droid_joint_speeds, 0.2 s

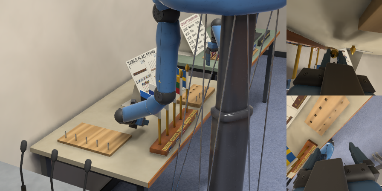R joints 20 21 95 0 -115 -20, 518 -373 1033, 0 0 -100, 0 -100 0, 94. L joints 25 -6 66 64 -73 66, 406 156 814, 41 -76 -51, 88 48 -1, 25. Torso joints 817. Base. Camera -1420 1075 1865, 82 -41 -40, -45 -89 -1

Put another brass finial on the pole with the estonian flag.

[0.00, 0.00, 0.01, 0.00, 0.00, 0.00, 0.00, 0.39, -0.06, 0.63, -1.02, -0.74, 0.25, 1.00, 0.000, 0.000, 0.000, 0.00]
